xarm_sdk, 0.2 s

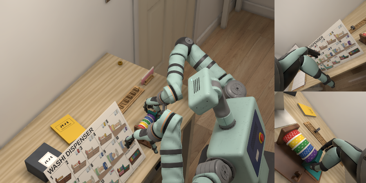R 484 -73 86, -1 -4 -100, 97 -25 0, 30, tips 13 9 105, 13 66 105, 5 38 53. L 404 300 317, 0 0 -100, -100 0 0, 81, tips 13 10 103, 18 -89 104, 3 -90 105. Base. Camera 92 1209 1533, 24 -67 -70, -95 -32 -1
right.set_servo_cartesian([484.0, -72.8, 85.5, 179.8, 2.5, 75.2])
right.set_gripper_position(317)
right.move_thumb(13.0, 9.2, 104.5)
right.move_index(13.2, 65.7, 105.5)
right.move_middle(5.3, 38.0, 52.9)
left.set_servo_cartesian([404.3, 299.9, 316.6, 179.9, -0.1, -89.9])
left.set_gripper_position(850)
left.move_thumb(12.7, 10.4, 103.3)
left.move_index(17.8, -89.1, 104.3)
left.move_middle(3.4, -89.5, 105.2)
base.move(0.0, 0.0, 0.0)

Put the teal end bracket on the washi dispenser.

right.set_gripper_position(422)
right.move_thumb(13.0, 2.2, 104.5)
right.move_index(13.2, 74.7, 105.5)
right.move_middle(5.3, 37.0, 56.9)
left.set_servo_cartesian([404.2, 299.9, 316.5, 179.9, -0.1, -89.9])
base.move(0.0, -0.1, 0.0)
